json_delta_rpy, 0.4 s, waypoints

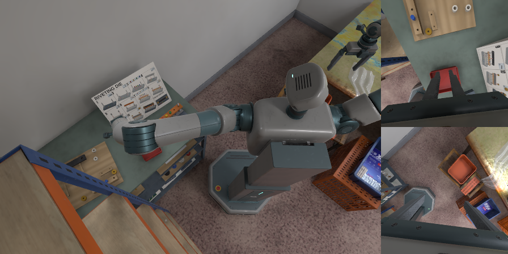R 452 -414 314, 0 0 -100, 0 -100 0, 128. L 35 748 143, -2 5 -100, 87 49 1, 28. Base. Camera -356 377 1253, 42 4 -91, 3 -100 -3

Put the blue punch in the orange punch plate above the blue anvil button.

{"right": {"position": {"x": -0.4, "y": 0.2, "z": 0.3}}, "left": {"position": {"x": -133.6, "y": 104.9, "z": -18.9}, "rotation": {"roll": -1.7, "pitch": -0.4, "yaw": -0.3}}, "base": {"forward": 0.1, "left": 0.0, "turn_left": 0.0}}
